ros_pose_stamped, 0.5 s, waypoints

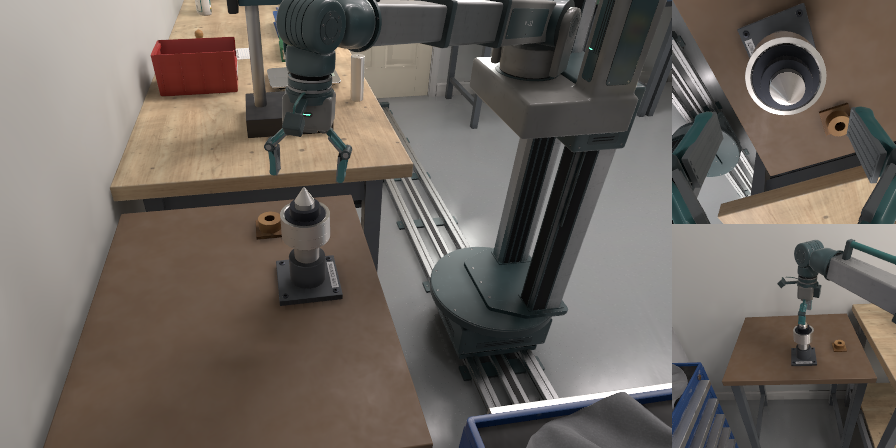R 693 546 220, 6 5 -100, 96 -29 4, 92. Camera 753 1239 628, -12 -80 -59, -99 15 0
pose: {position: {x: 0.6926, y: 0.5464, z: 0.2202}, orientation: {x: -0.803, y: -0.594, z: -0.039, w: 0.002}}
gripper: {position: 0.0923}

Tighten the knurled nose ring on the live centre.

pose: {position: {x: 0.6601, y: 0.5189, z: 0.2616}, orientation: {x: -0.792, y: -0.586, z: -0.173, w: 0.011}}
gripper: {position: 0.0955}
